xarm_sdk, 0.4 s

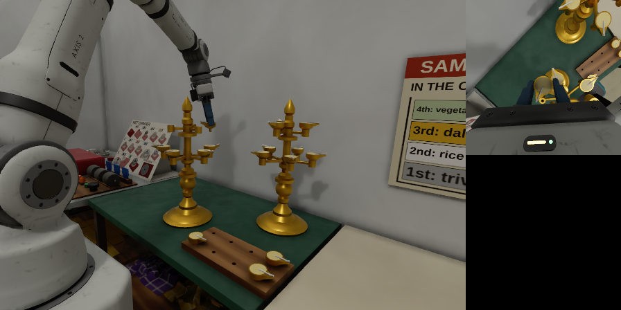R 603 135 311, 17 -15 -97, -66 -75 0, 38. Camera -26 -438 369, 78 59 -20, 61 -79 3
arm.set_servo_cartesian([603.0, 134.8, 310.8, 179.8, -12.9, -41.1])
arm.set_gripper_position(296)

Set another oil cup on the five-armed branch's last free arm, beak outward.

arm.set_servo_cartesian([597.0, 193.8, 295.6, 179.6, -12.6, -74.5])
arm.set_gripper_position(205)
